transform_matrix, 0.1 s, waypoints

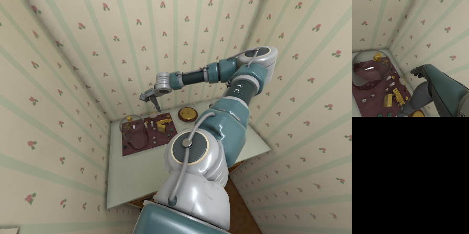R 352 -520 319, 1 -4 -100, 89 -46 3, 96, tips 15 -12 123, 21 106 124, 4 106 125, -13 107 122, -28 104 102. Base. Head -73 49. Camera 74 -81 790, 20 -63 -75, -95 -30 0
matrix: 0.465 0.885 0.011 0.352 0.885 -0.464 -0.042 -0.520 -0.032 0.030 -0.999 0.319; gripper: 0.096; thumb: 0.015 -0.012 0.123; index: 0.021 0.106 0.124; middle: 0.004 0.106 0.125; ring: -0.013 0.107 0.122; little: -0.028 0.104 0.102
base: 0.000 0.000 0.000
head: -1.266 0.850

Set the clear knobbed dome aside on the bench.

matrix: 0.497 0.868 -0.002 0.350 0.868 -0.497 -0.010 -0.516 -0.009 0.003 -1.000 0.316
